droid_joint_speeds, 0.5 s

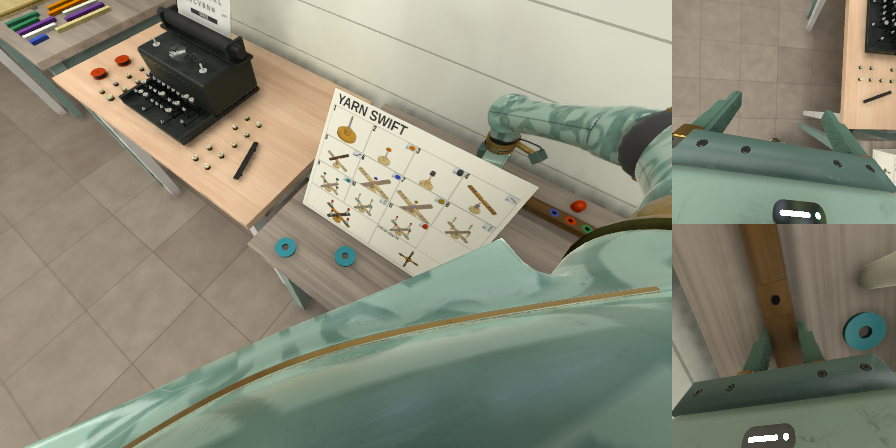R joints 44 62 -70 58 98 -83 -10, 355 -592 22, -21 -13 -97, -52 86 0, 35. L joints 68 81 -59 132 94 -104 -77, 419 383 333, 47 18 -86, 35 -94 -1, 110. Torso joints 420. Base. Camera 100 -25 638, 43 -18 -89, -39 -92 0

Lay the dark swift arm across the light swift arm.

[0.21, 0.34, 0.08, 0.51, 0.23, -0.49, 0.33, 0.77, 0.00, 0.00, 0.00, 0.00, 0.00, 0.00, 0.00, 0.00, 0.000, 0.000, 0.000, 0.000]
